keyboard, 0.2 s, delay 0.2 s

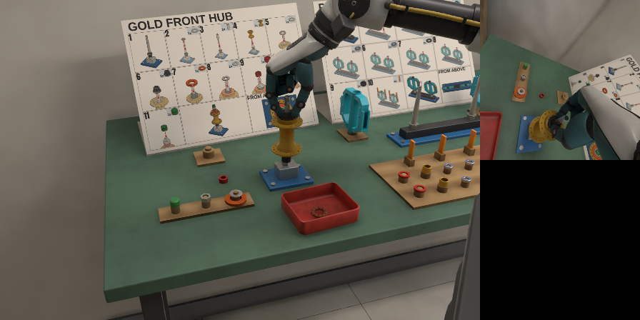R 75 317 733, 0 100 0, -98 0 21, 4, tips 16 35 124, 15 62 125, 7 45 63, -10 41 57, -21 41 51. Base. Camera 458, -2 50 87, 100 4 0

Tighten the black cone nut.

> d1 e21 x4
